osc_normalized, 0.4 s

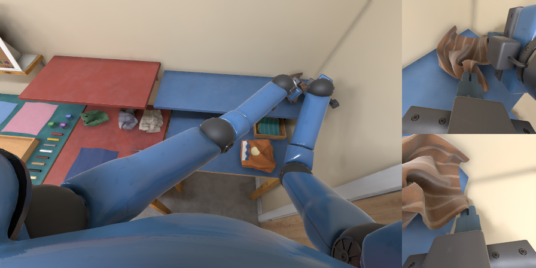R 740 -451 1201, 72 -41 -56, 39 -43 82, 2. L 701 -339 1205, 59 -53 -60, -74 -66 -14, 2. Base. Camera 99 7 1754, 51 6 -86, 11 -99 0

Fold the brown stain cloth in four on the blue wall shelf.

[-0.050, 0.115, 0.012, -0.023, 0.027, 0.089, 1.00, -0.034, 0.146, 0.008, 0.199, -0.139, -0.091, 1.00, 0.000, 0.000, 0.000]
